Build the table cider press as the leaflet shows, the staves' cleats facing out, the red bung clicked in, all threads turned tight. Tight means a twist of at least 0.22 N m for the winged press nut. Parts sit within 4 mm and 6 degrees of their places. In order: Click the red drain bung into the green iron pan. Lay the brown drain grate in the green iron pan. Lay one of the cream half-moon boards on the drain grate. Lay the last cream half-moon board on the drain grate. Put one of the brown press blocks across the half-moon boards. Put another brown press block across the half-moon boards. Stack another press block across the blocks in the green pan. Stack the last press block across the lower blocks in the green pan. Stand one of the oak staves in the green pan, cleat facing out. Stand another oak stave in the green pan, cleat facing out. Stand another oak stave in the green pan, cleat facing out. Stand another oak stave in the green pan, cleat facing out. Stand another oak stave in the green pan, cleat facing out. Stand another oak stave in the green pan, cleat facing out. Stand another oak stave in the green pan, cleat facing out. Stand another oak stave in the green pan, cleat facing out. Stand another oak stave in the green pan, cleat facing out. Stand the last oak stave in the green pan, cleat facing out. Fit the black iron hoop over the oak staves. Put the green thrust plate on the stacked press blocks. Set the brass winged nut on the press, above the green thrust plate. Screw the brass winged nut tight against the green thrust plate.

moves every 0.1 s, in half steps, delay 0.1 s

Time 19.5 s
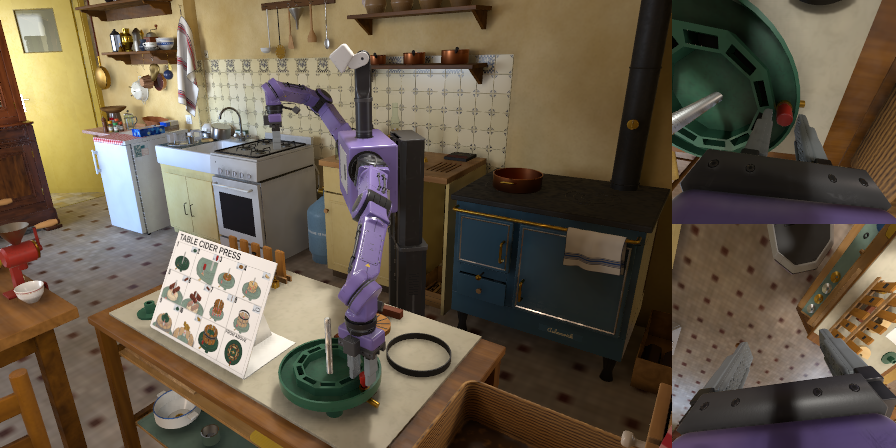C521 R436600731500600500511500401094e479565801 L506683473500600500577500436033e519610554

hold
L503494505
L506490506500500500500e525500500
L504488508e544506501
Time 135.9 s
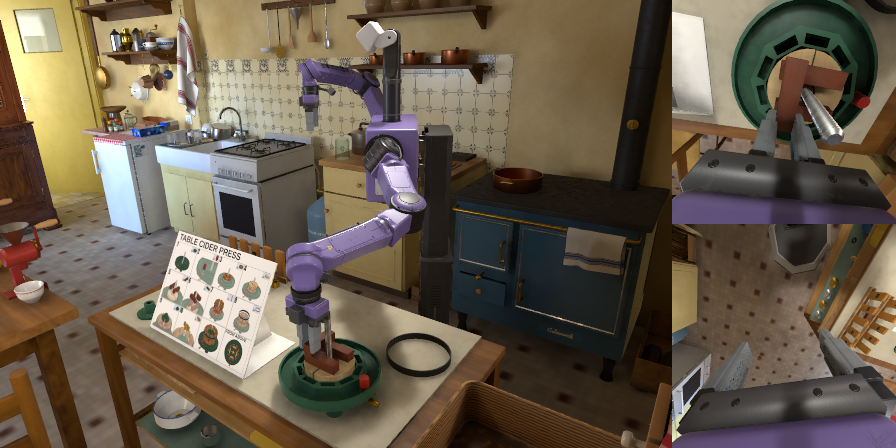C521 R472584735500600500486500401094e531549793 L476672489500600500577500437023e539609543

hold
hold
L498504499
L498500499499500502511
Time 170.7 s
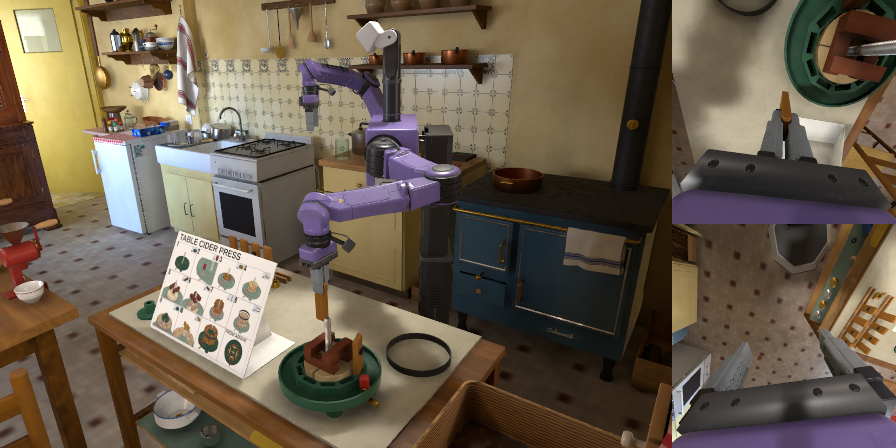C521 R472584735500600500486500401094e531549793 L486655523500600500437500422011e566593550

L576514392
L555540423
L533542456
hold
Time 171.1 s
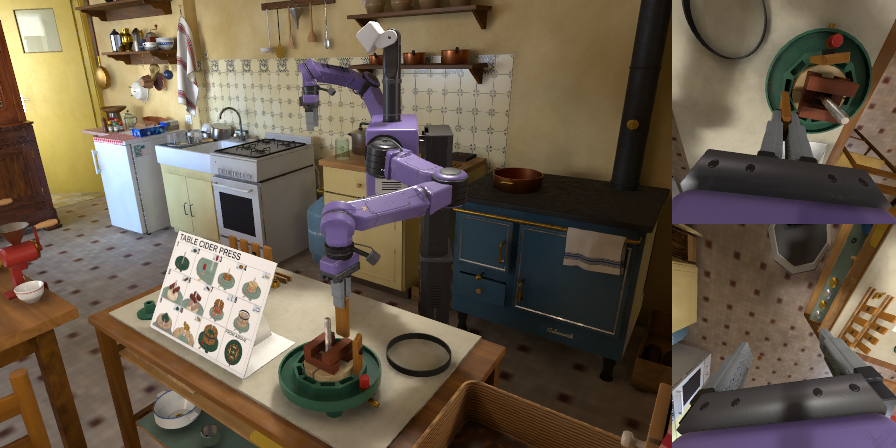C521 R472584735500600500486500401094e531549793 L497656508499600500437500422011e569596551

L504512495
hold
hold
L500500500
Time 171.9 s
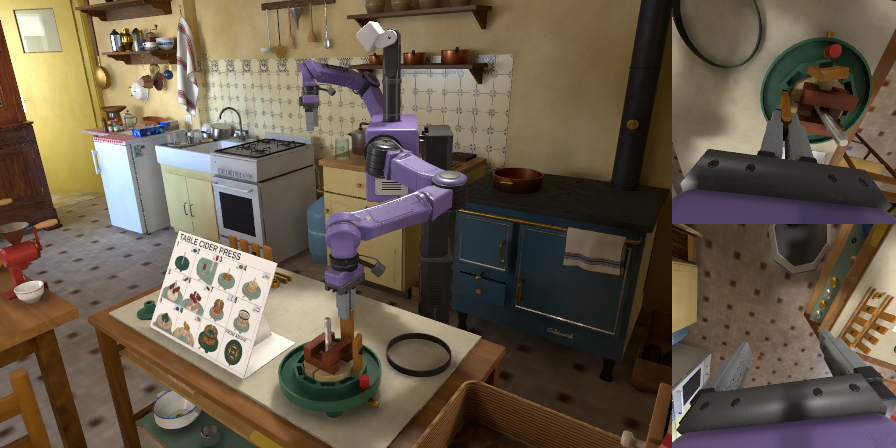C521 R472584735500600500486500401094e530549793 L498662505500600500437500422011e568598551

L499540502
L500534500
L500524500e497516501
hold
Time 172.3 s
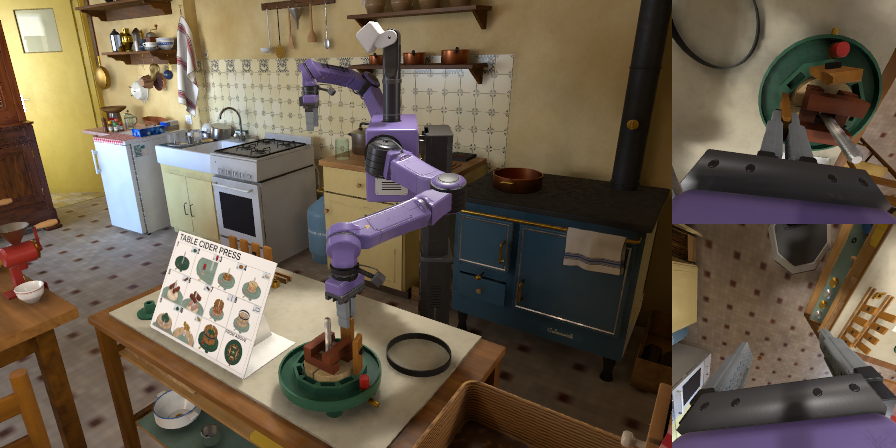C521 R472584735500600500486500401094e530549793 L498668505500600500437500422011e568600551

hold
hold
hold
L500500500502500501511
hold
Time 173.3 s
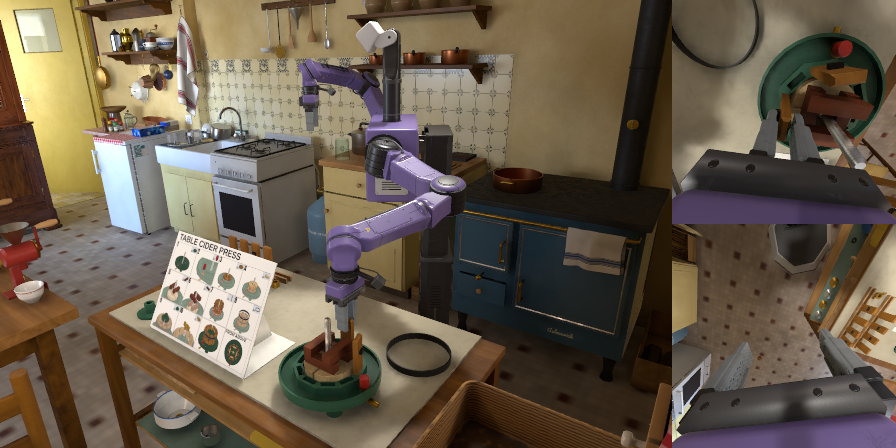C521 R472584735500600500486500401094e530549793 L498668505500600500437500423022e568601551

L495434509500500500512
L481420540
L463432579e506466500
L445462617e503472499
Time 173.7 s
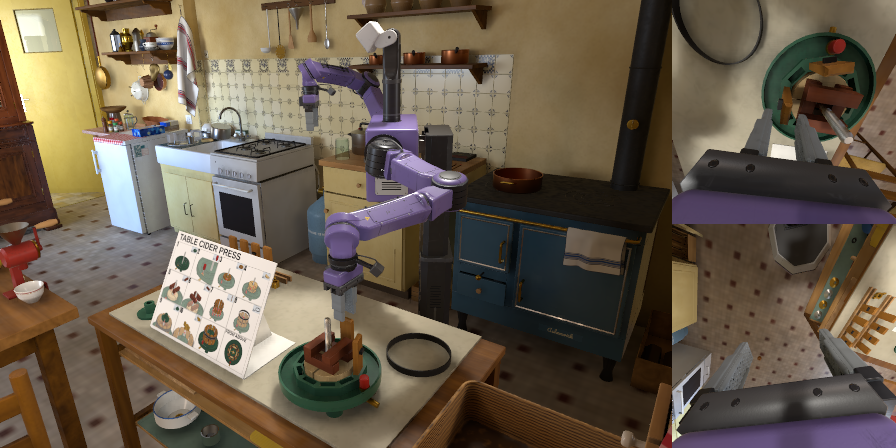C521 R472584735500600500486500401094e530549793 L496658510499600500437500422034e569596551

L434486639e490480493
L428502649e479484487
L425510655e469484480
L424512656e450488474
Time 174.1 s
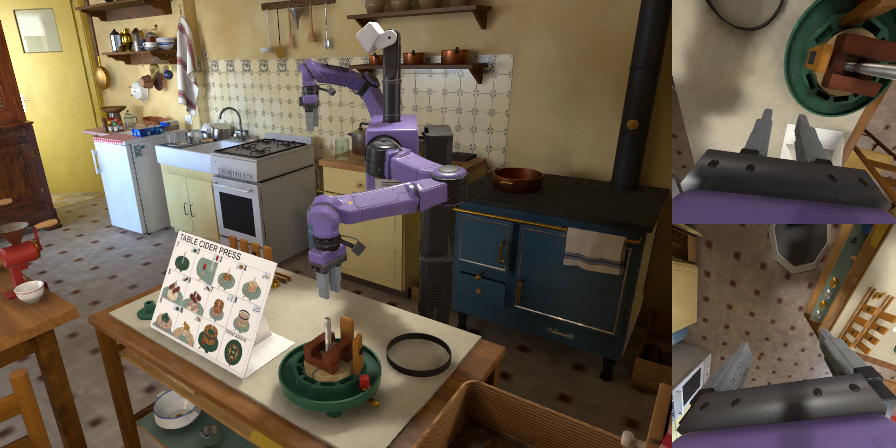C521 R472584736500600500486500401094e531549793 L487656529500600500437500423034e568594551

L426512657e432488468
L426510657e416490466
L424510656500498500500e401490463
L424510656e384492464
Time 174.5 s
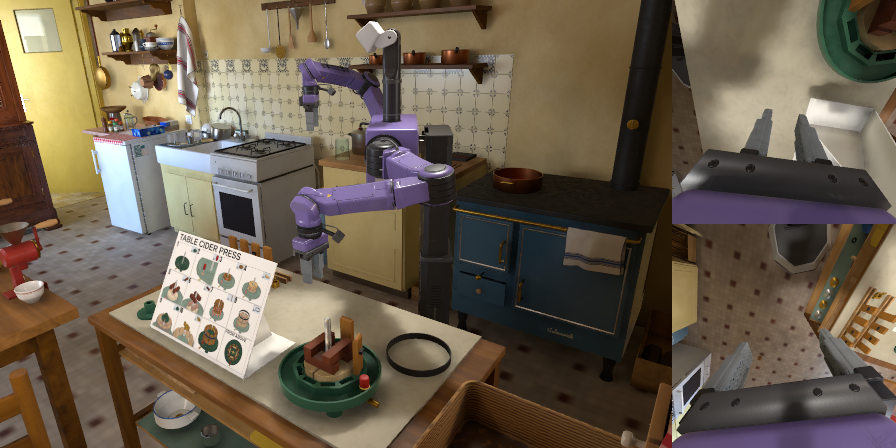C521 R472584736500600500486500401094e530549793 L473658556500600500437500422034e556591545

L424512656e365498470
L426512655
L426510655
L426510655
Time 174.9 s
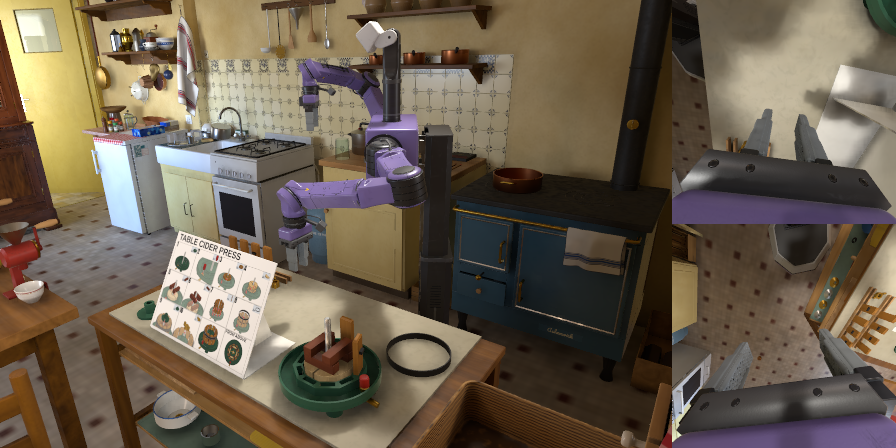C521 R472584735500600500486500401094e531549793 L462660580500600499438500422034e533591540

L424510656
L424510656
L422508656
L422508656
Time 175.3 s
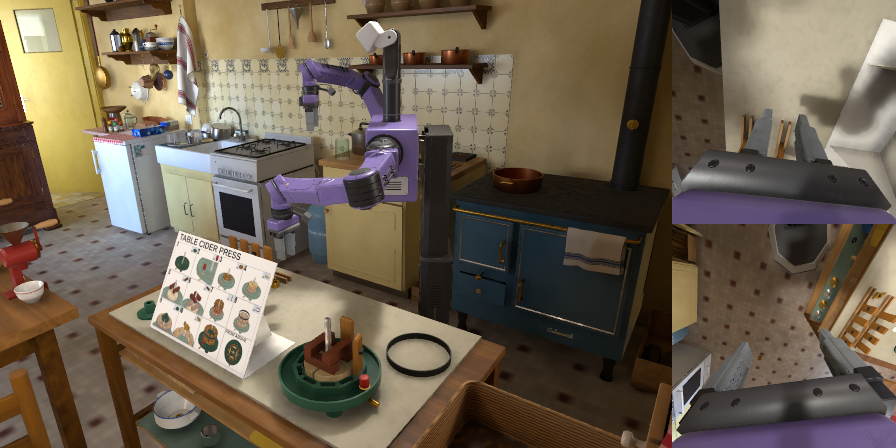C521 R472584735500600500486500401094e531549793 L450662605500600500438500422034e506591545

L422508656e342506589
L424510656
L427510653
L432508638
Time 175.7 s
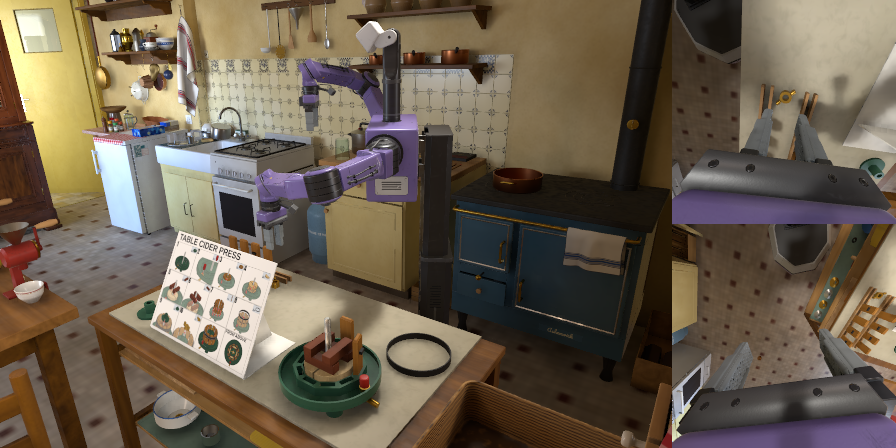C521 R472584735500600500486500401094e530549793 L440663626501600499437500422034e487592555

L443506616e418504594
L462504576e448506567
L479502542e474504536
Le492504512
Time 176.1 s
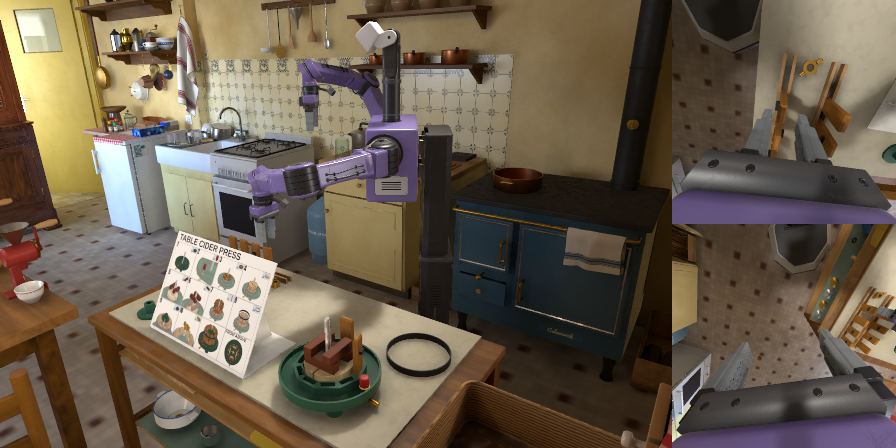C521 R472584736500600500486500401094e531549793 L431664644501600500437500422034e471592572

hold
hold
hold
hold
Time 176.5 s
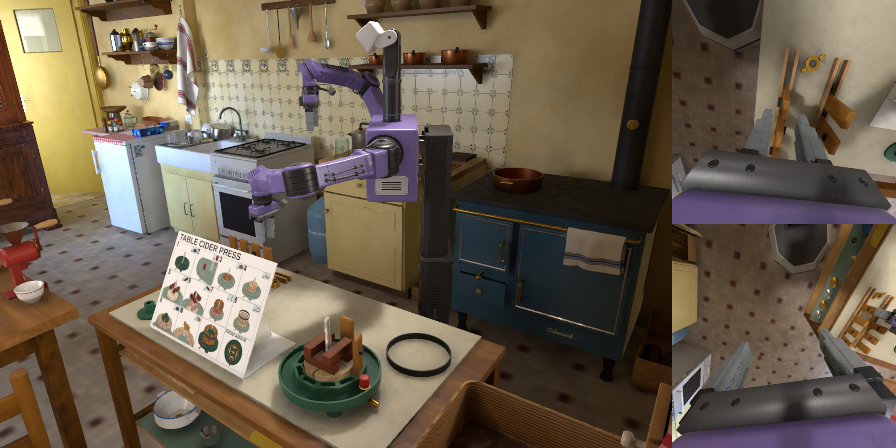C521 R472584735500600500486500401094e530549793 L431664645500600500438500422034e470593573

L499518497
L499536497
L499552496
L499556497500498500500
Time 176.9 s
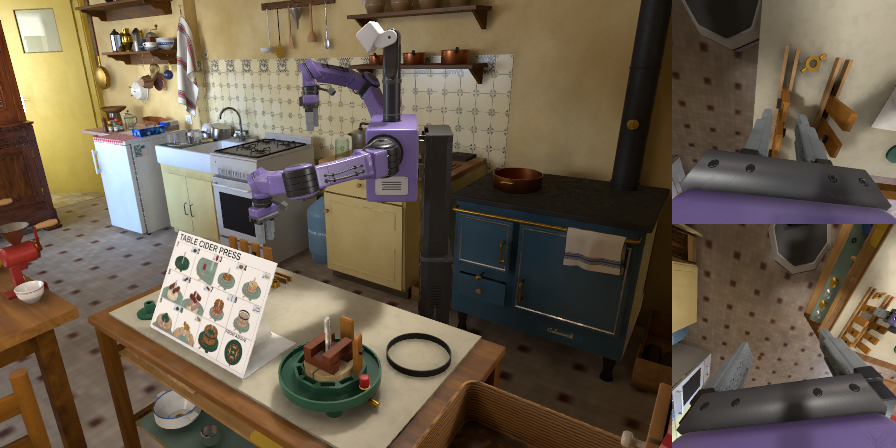C521 R472584735500600500486500401094e531549793 L430668644500600500438500422034e470594573

L500558500e498526508
L500552500e501530504
L502538501e501522503
hold
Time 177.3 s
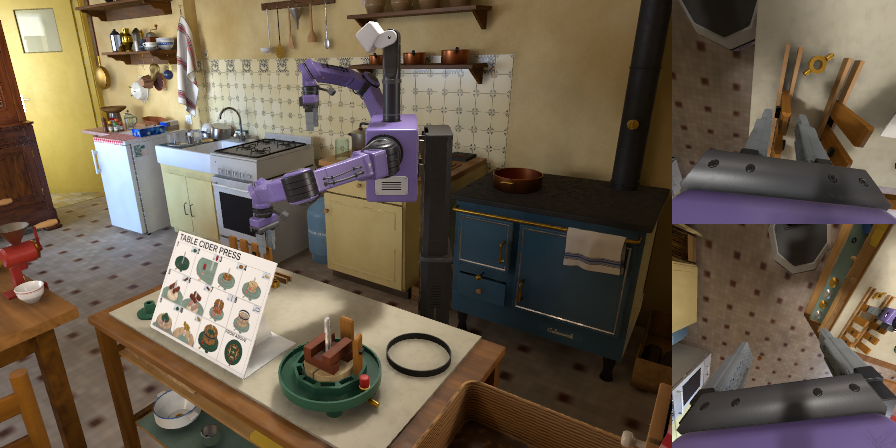C521 R472584736500600500486500401094e531549793 L430677644500600500438500421034e470598574

L500508500
hold
hold
L500500500500500500466
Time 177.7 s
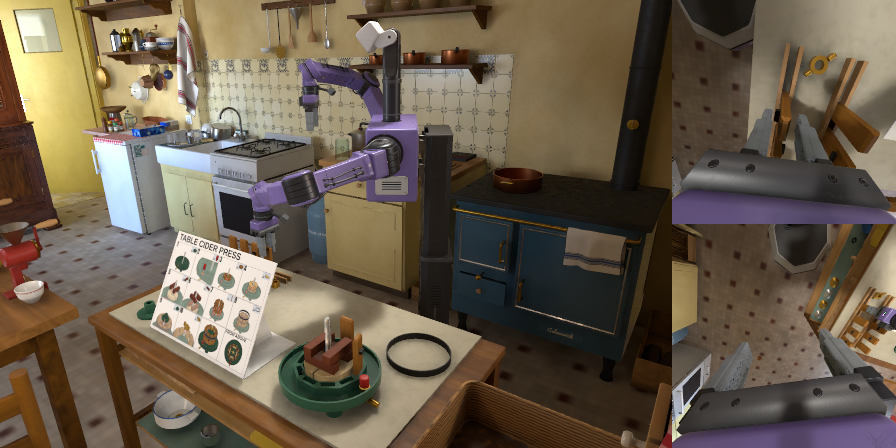C521 R472584735500600500486500401094e530549793 L430678644500600500438500421034e470599574

hold
hold
hold
hold
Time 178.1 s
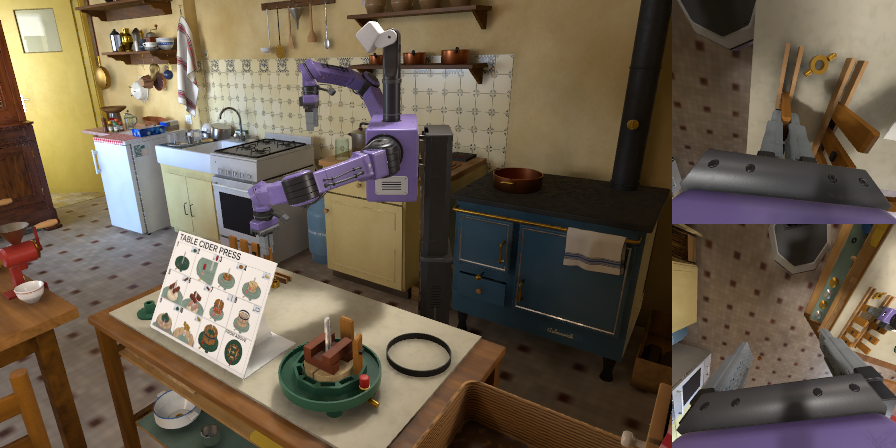C521 R472584735500600500486500401094e530549793 L430678644500600500438500421011e470599574

hold
hold
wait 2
L500466500
L501434498
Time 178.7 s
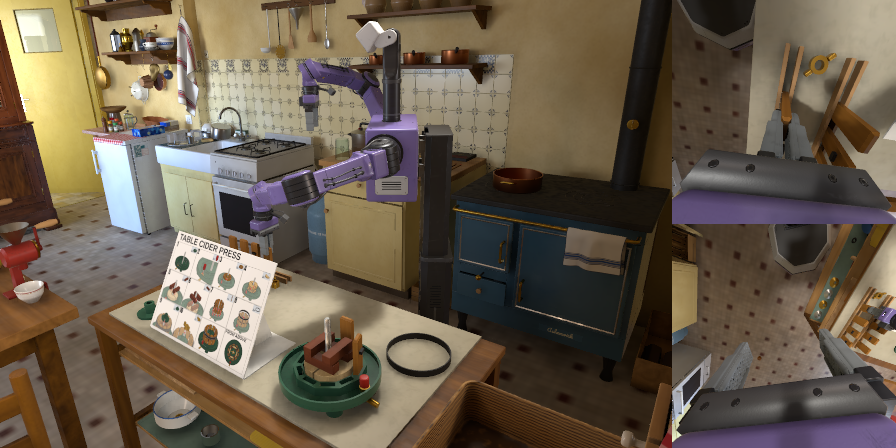C521 R472584735500600500486500401094e530549793 L430678644500600500438500421011e470599574

L505402483500496500500e516456469
L514394460500490500500e529454455
L528412423500480500500e554464429
L540440387500472500500e581474408
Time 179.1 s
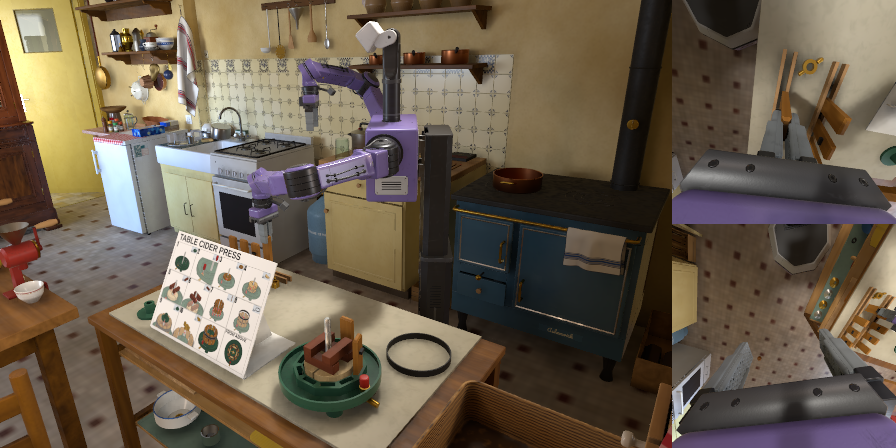C521 R472584736500600500486500401094e530549793 L432662640499600500442500419011e474592568

L548466360499464497500e604486396
L552478347499462497500
L555482345499460497500
L555484345499460497500
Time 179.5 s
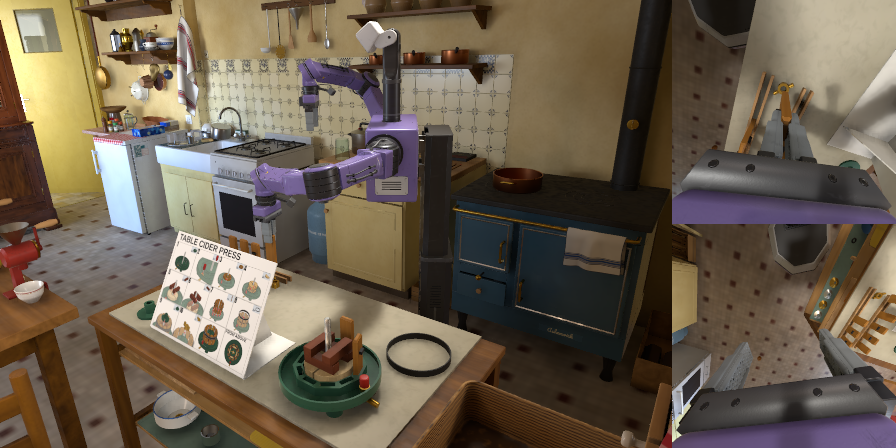C521 R472584735500600500486500401094e530549793 L438657620499600500456500410011e486590556

L555484345498460499500
L555484345498460499500
L555486343500458500500
L555486343501458498500
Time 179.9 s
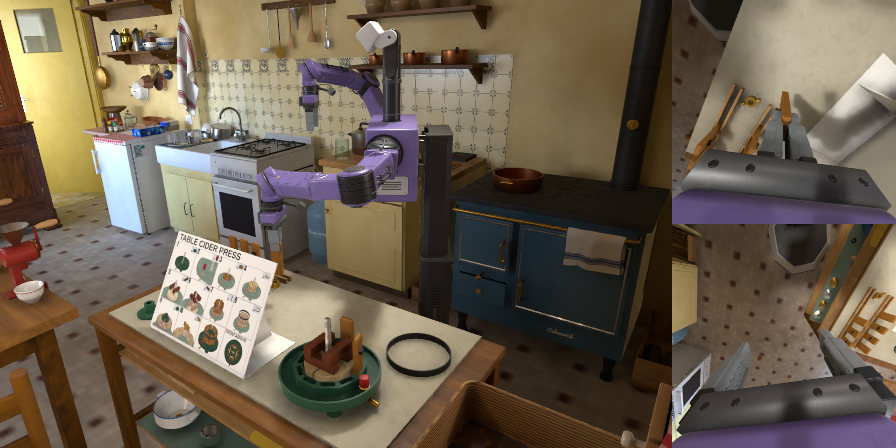C521 R472584735500600500486500401094e530549793 L447654593499600500479500402011e514591542

L555486343501460498500
L555484343499460497500e623508494
L555484343498460499500
L557486344498460499500
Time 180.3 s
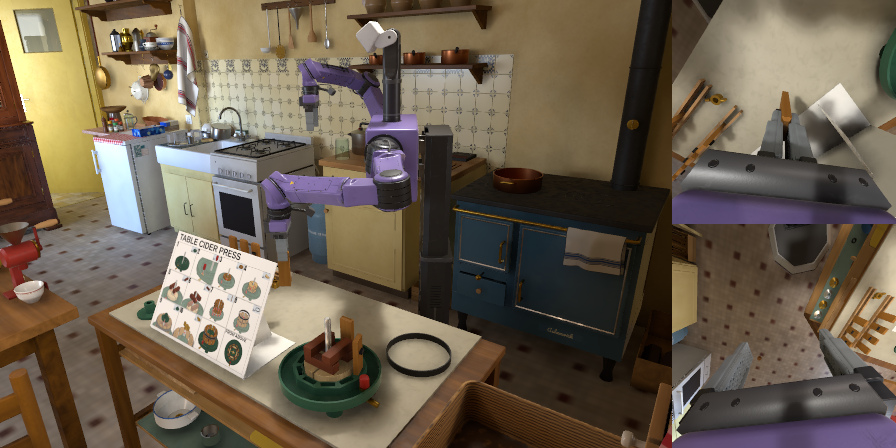C521 R472584735500600500486500401094e530549793 L456652569500600501501501400011e535592540

L555486343498460499500
L555486343498460499500
L555488343499458497500
L555490343498458499500
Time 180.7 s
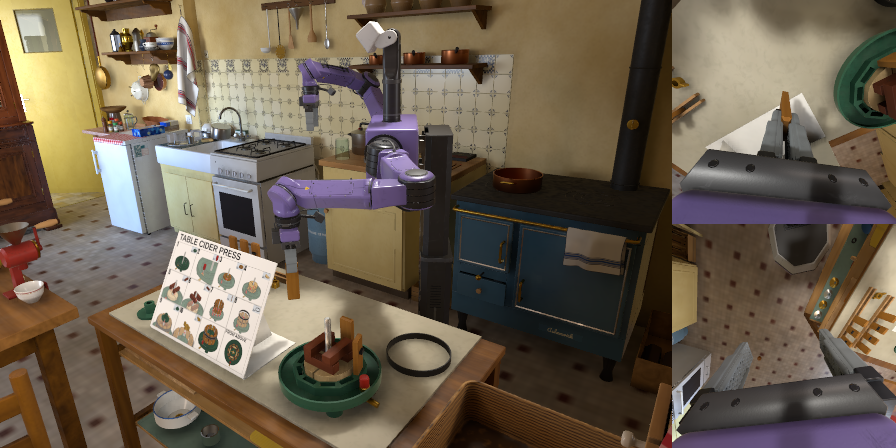C521 R472584735500600500486500401094e531549793 L463650547499600501520501402011e546593542

L555494343498460499500
L555498345498460499500
L553508349498462499500
L549524362498464499500
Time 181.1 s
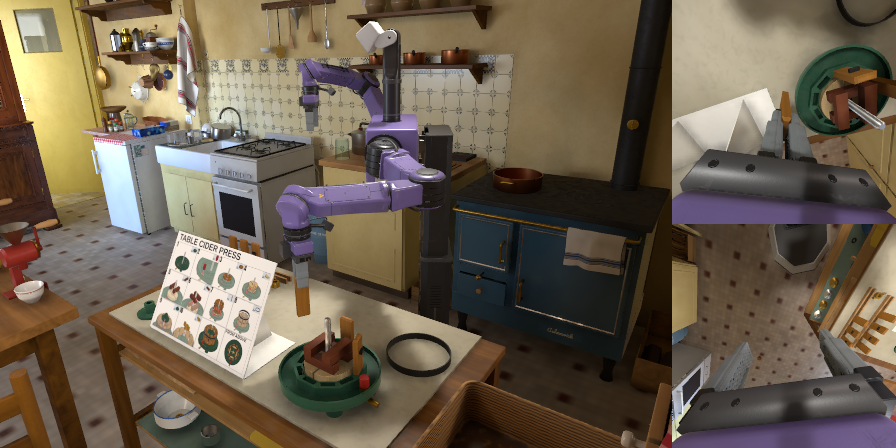C521 R472584735500600500486500401094e531549793 L472649520500600501543501410011e553593544

L537548396498474499500e497518501
L522566436498482499500
L510558469
hold
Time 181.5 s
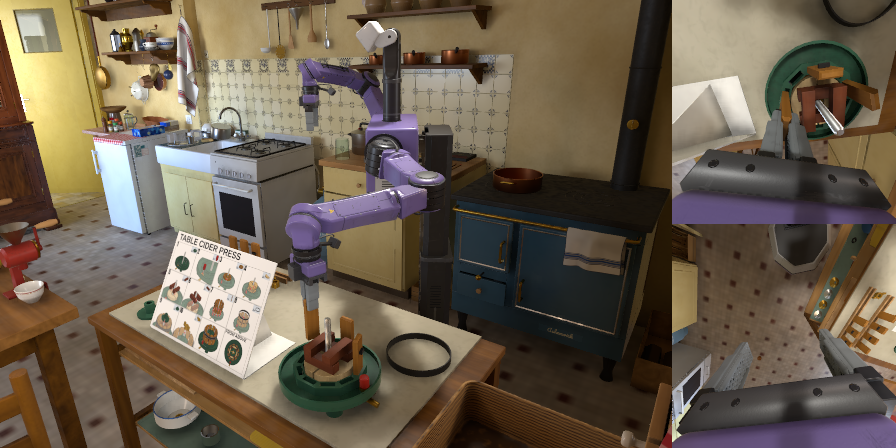C521 R472584735500600500486500401094e530549793 L477656507500600501554500416011e552595544

hold
hold
hold
L500500500
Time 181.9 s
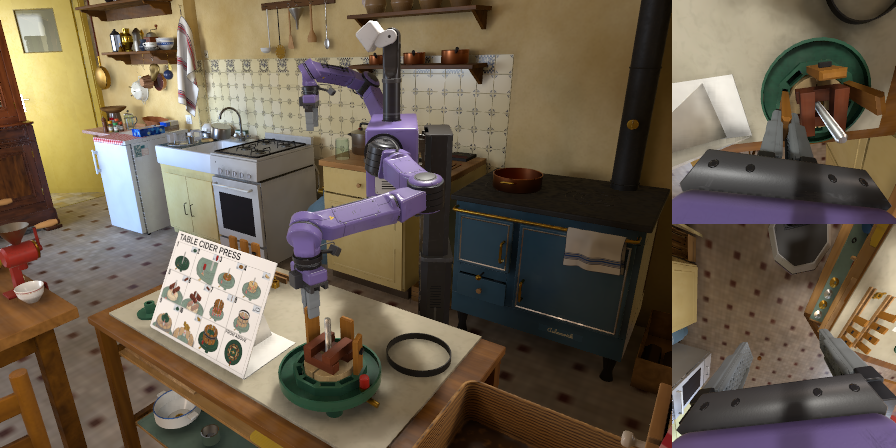C521 R472584736500600500486500401094e530549793 L477659506500600500554500416011e552596544

L500508500
L500520500
L500532500
L500540500
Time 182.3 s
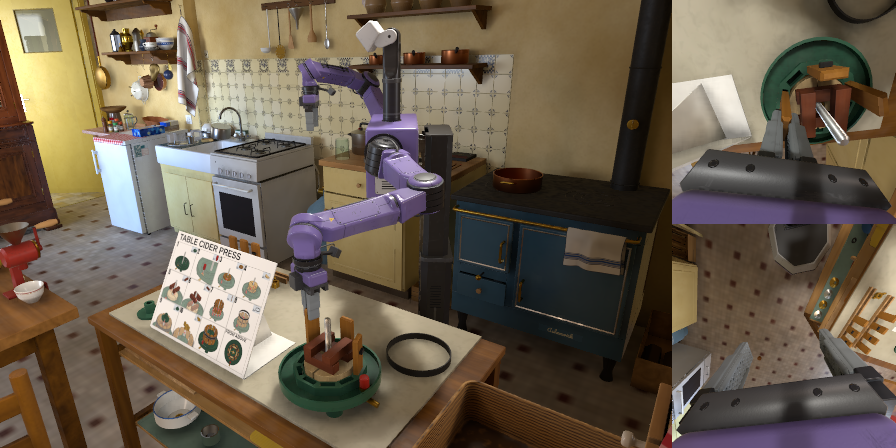C521 R472584735500600500486500401094e530549793 L477661506500600500554500416011e552596544

L500540500
L500534500
L500524500
hold
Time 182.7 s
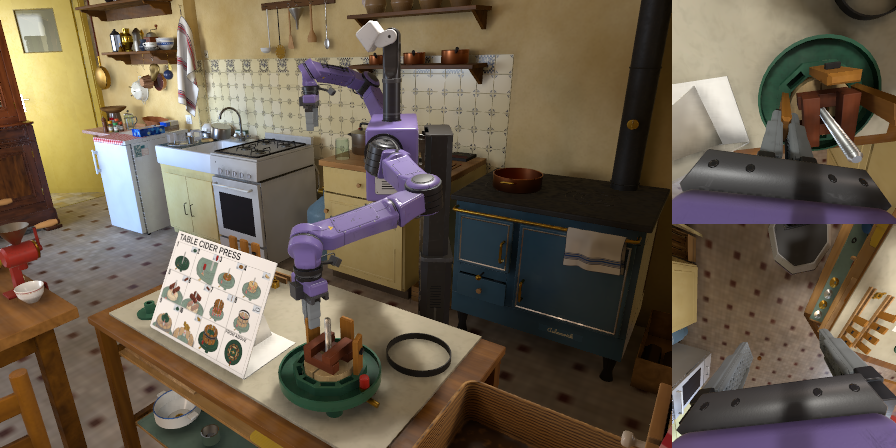C521 R472584735500600500486500401094e530549793 L477668506500600500554500416011e551597543

hold
hold
hold
L500500500500500500511
hold
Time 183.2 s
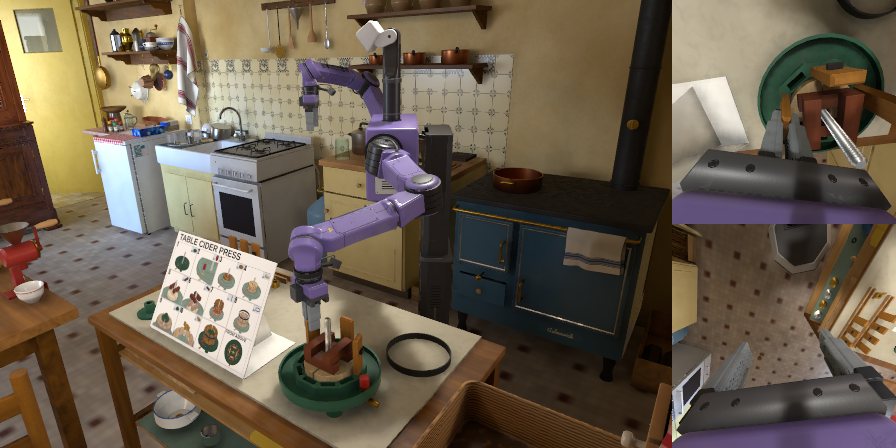C521 R472584735500600500486500401094e530549793 L477668506500600500554500416020e551597543

hold
hold
hold
hold
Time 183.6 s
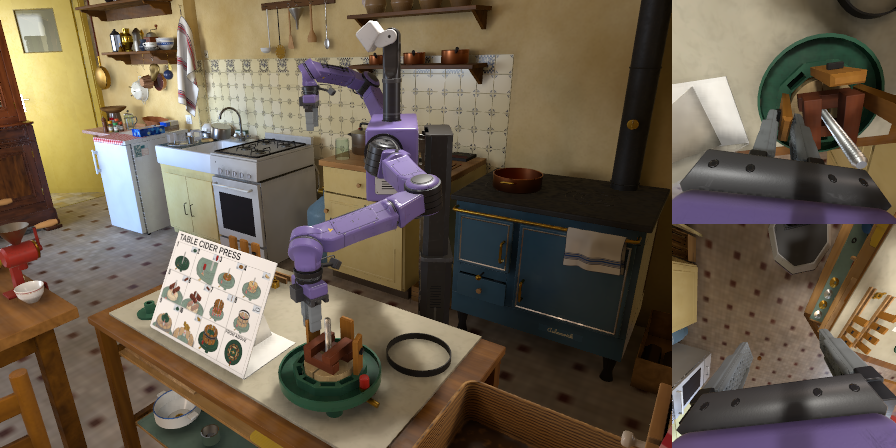C521 R472584735500600500486500401094e530549793 L477668506500600500554500416022e551597543

hold
hold
L500468500
L500434500500500500512
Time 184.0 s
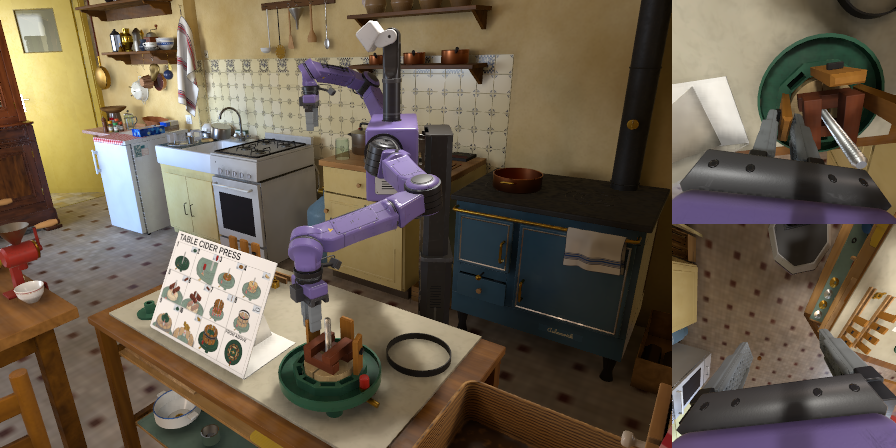C521 R472584735500600500486500401094e530549793 L477668506500600500554500416022e551597543

L499398502
L499378502e508482500
L499368502
L499366502
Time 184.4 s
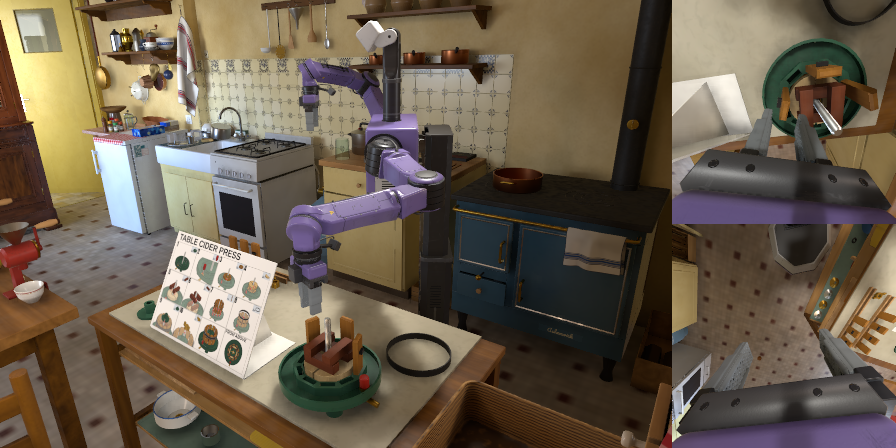C521 R472584735500600500486500401094e530549793 L477653506500600500554500416034e552595544

L496366507500502500500
L488374519500508500500
L468402555500518500500
L448436593500530500500
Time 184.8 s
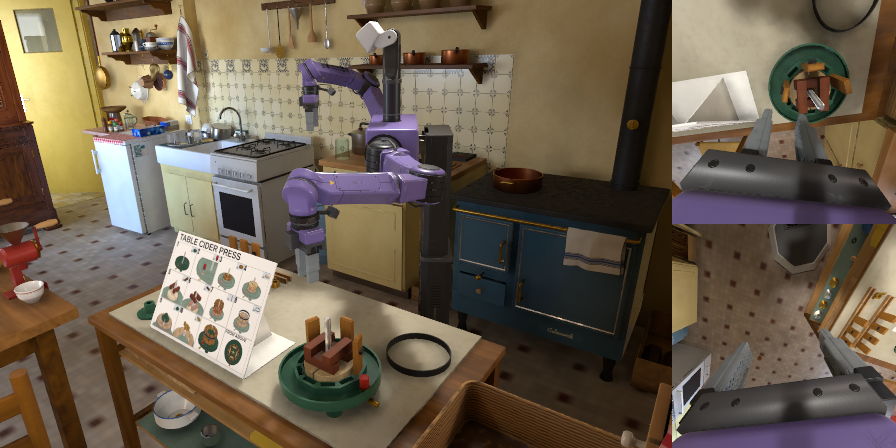C521 R472584735500600500486500401094e530549793 L476631509499600500552500414034e551589543

L432470625501538498500
L423490639501542498500
L421504645501544498500
L421512645502544501500
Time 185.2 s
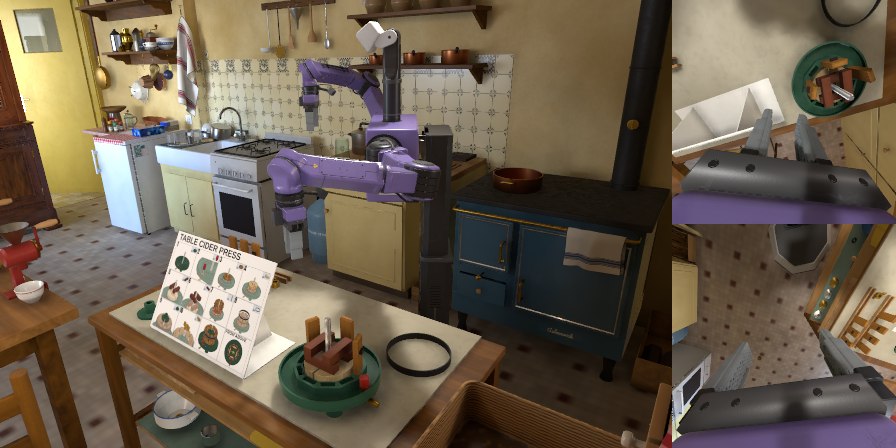C521 R472584736500600500486500401094e530549793 L464627529500600499532499405034e546587542

L424526644502544501500
L424536642502544501500
L425548640502542501500
L426554638502542501500
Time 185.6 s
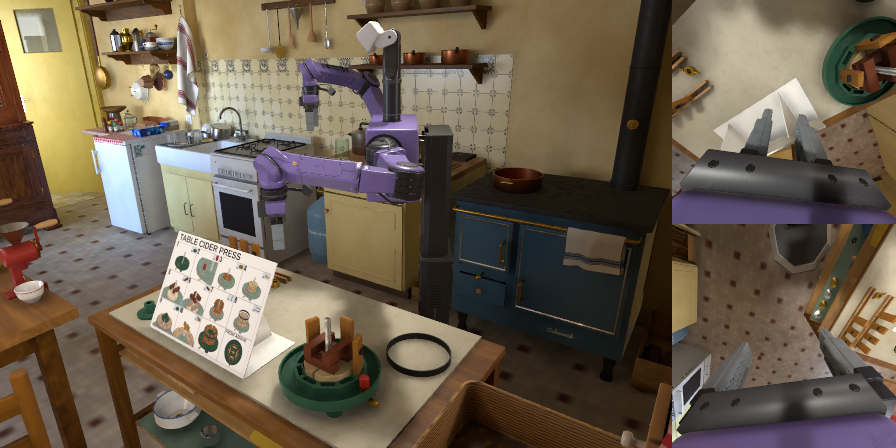C521 R472584735500600500486500401094e530549793 L454631549500600499512499401034e538588541

L426560636502542501500
L426562636502542501500
L427562634502542501500
L427562634500540500500
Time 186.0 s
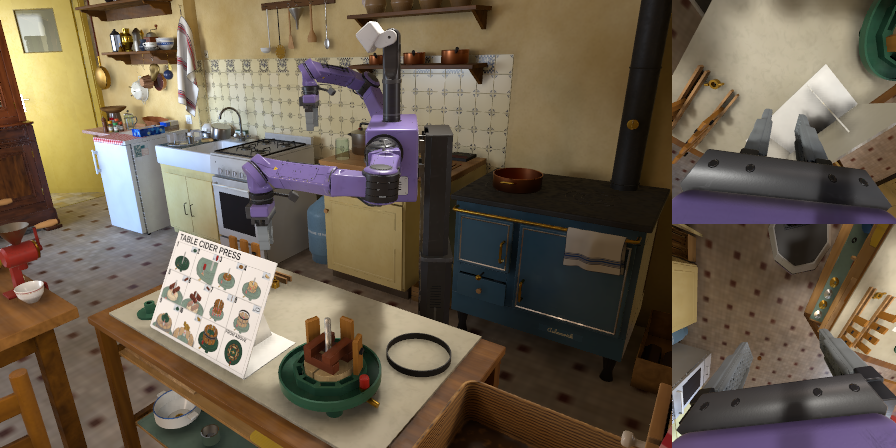C521 R472584735500600500486500401094e530549793 L441641573500600500486500401034e518589541

L427562634499542502500
L426562636499542502500
L426562636501542503500
L426564636502540501500
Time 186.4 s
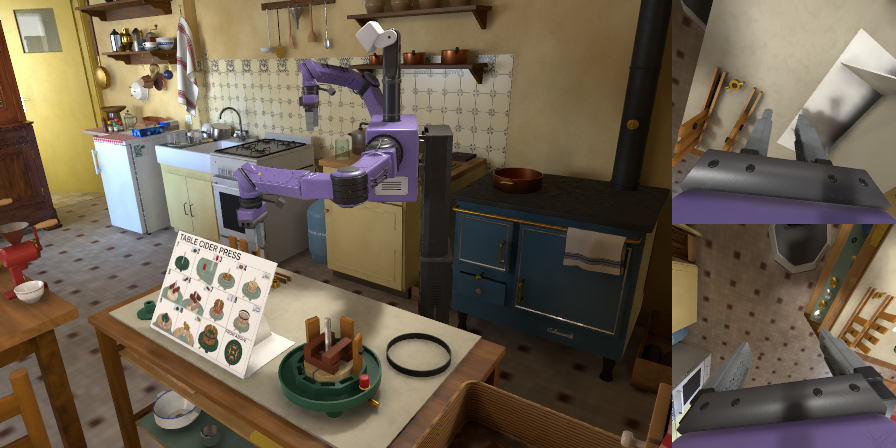C521 R472584735500600500486500401094e531549793 L429651594501600500464500407034e499591548

L425562634501540503500
L427562632501540503500e392534586
L434554618501536503500
L446546598501530503500
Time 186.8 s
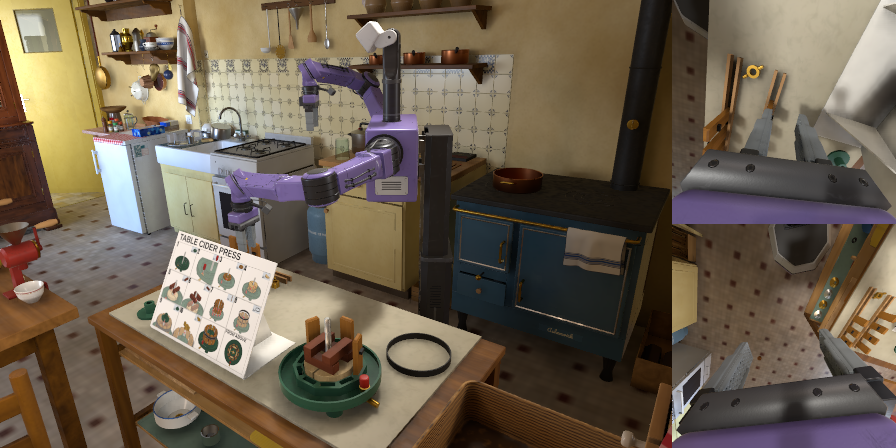C521 R472584735500600500486500401094e531549793 L419659612501600500447500415034e485594557

L463530564501520503500
hold
hold
hold
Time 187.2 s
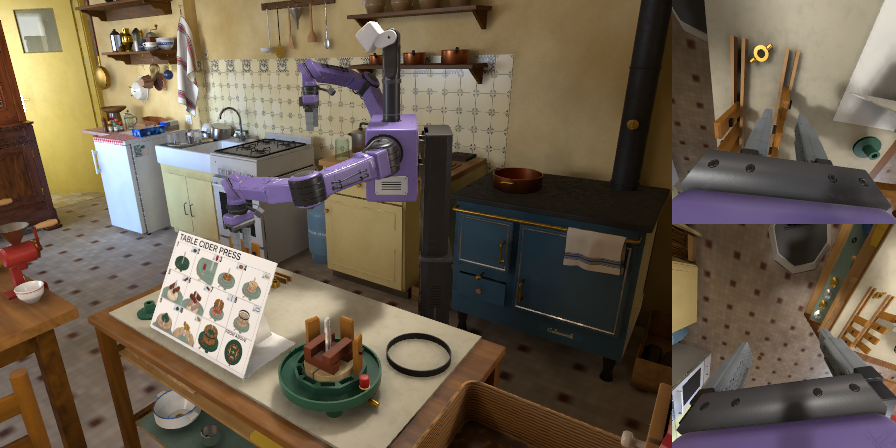C521 R472584736500600500486500401094e531549793 L414664623500600500438500422034e475598567

L498500499500500500500
hold
hold
hold
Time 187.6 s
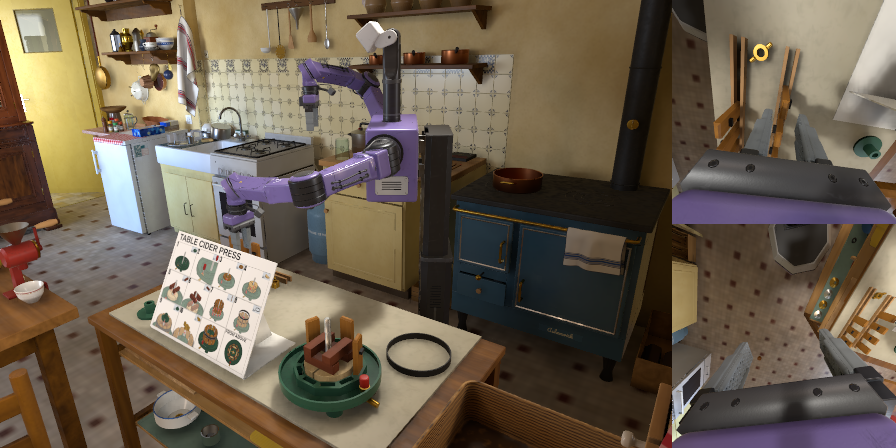C521 R472584736500600500486500401094e530549793 L413664623500600500438500422034e475598567

L501518498
L501536498
L501552498
L500558500
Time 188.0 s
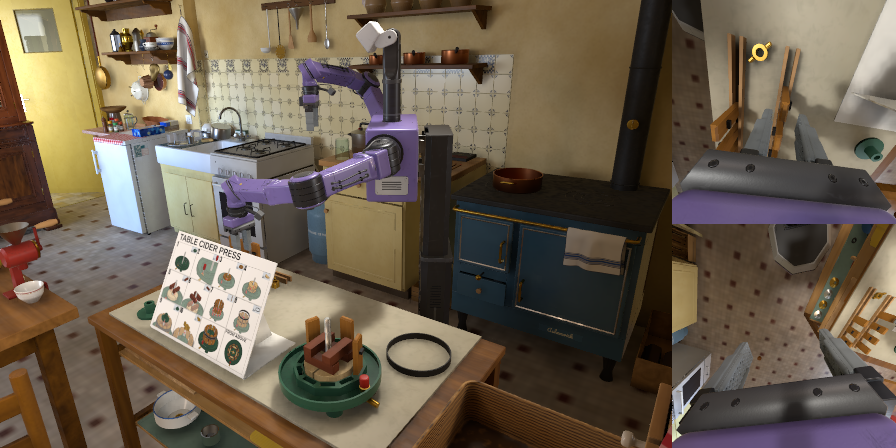C521 R472584735500600500486500401094e530549793 L413668623500600500438500422034e475599567

L500558500e500526506
L500554500
L501538498
hold
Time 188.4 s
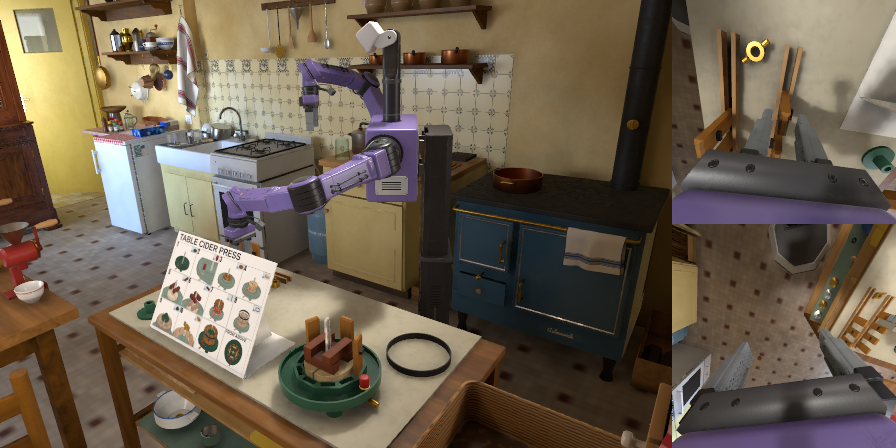C521 R472584736500600500486500401094e530549793 L413677623500600500438500422034e475603569

L500508500
hold
hold
L502500501500500500466
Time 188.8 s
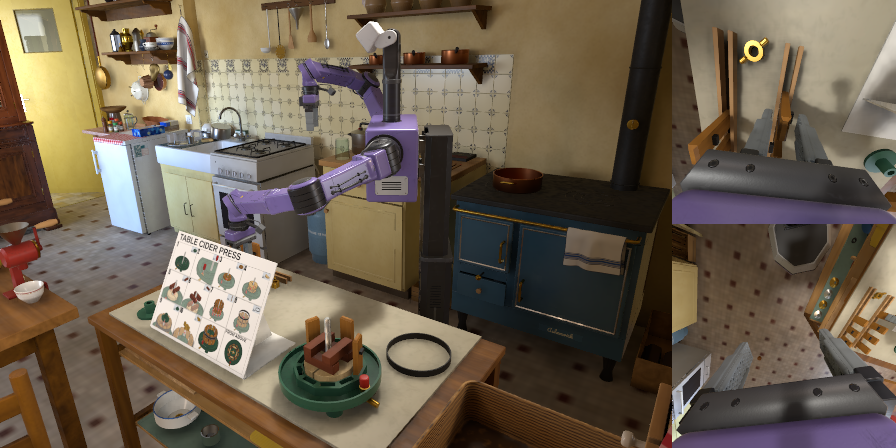C521 R472584736500600500486500401094e531549793 L413678623500600500438500422034e475603569

hold
hold
L500498500
hold
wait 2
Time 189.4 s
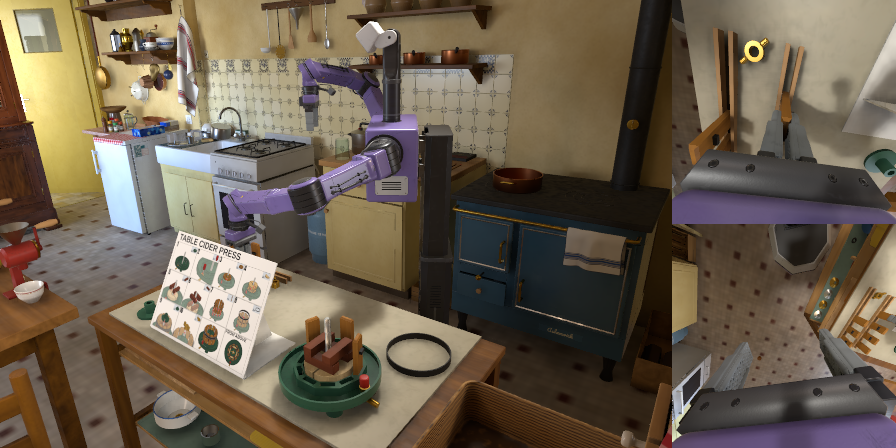C521 R472584735500600500486500401094e530549793 L413678623500600500438500422011e475603569

L500466500
L502430494500498500500
L512396474500496500500e521460467
L527384448500494500500e542456446
L543386417500490500500e561458431
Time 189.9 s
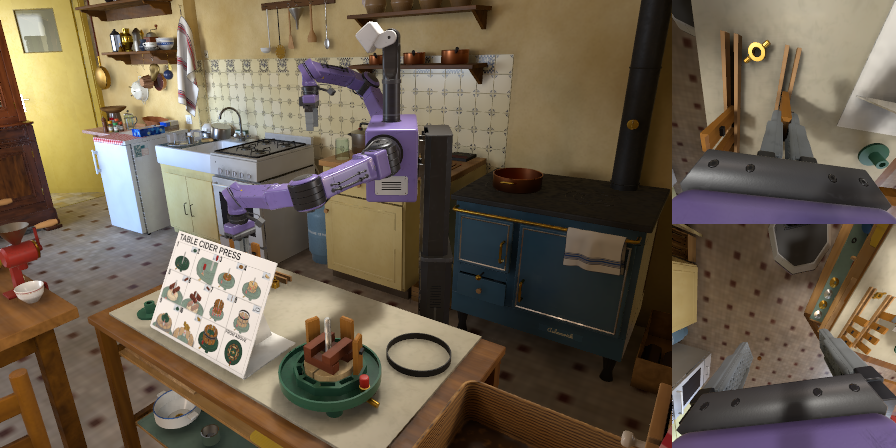C521 R472584736500600500486500401094e530549793 L414668621500600500439500421011e477598565

L553394391500488500500
L560402376499486497500
L563406371499484497500
L566408370499484497500
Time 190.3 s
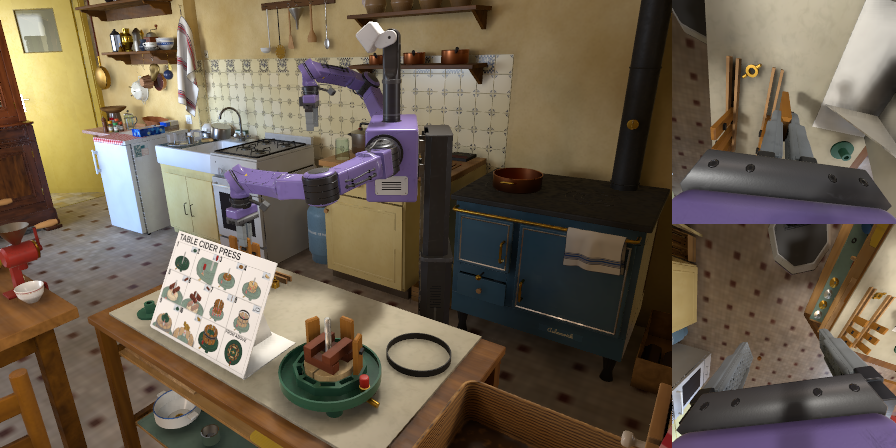C521 R472584735500600500486500401094e530549793 L421653607499600500443500418011e487593555

L566408370501484498500
L566408370501484498500
L566408370501484498500
L564408369498486499500
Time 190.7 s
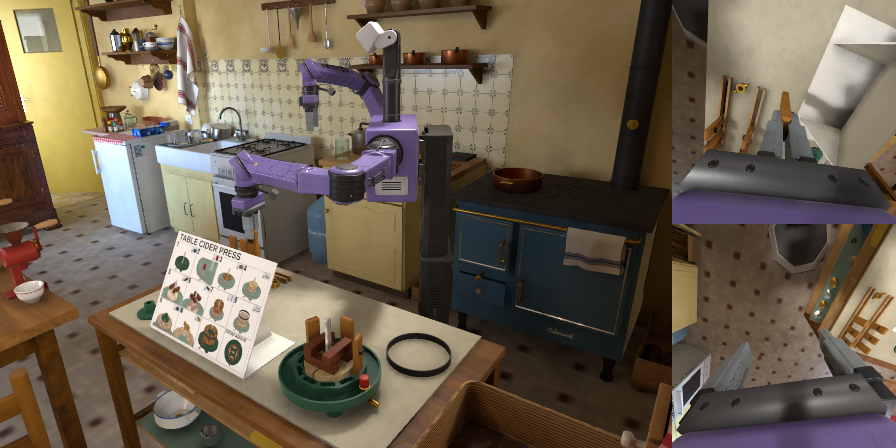C521 R472584736500600500486500401094e530549793 L432636584499600501451500413011e508588544

L564408369498486499500
L564408367499484497500
L564408367501484498500e570500490
Re500496500 L564410367501484498500e561496492
